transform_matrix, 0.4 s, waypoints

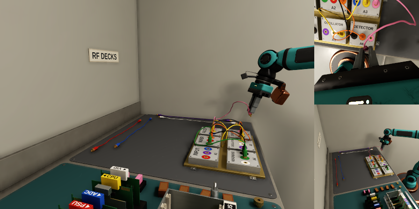R 438 -235 139, 29 11 -95, 36 -93 0, 12. Base. Camera 520 740 342, 35 -92 -19, -93 -35 -1
matrix: 0.885 0.364 0.291 0.438 0.346 -0.931 0.113 -0.235 0.312 0.001 -0.950 0.139; gripper: 0.012
base: 0.000 0.000 0.000

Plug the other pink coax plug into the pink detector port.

matrix: 0.767 0.367 0.527 0.461 0.297 -0.930 0.217 -0.242 0.569 -0.010 -0.822 0.125; gripper: 0.000
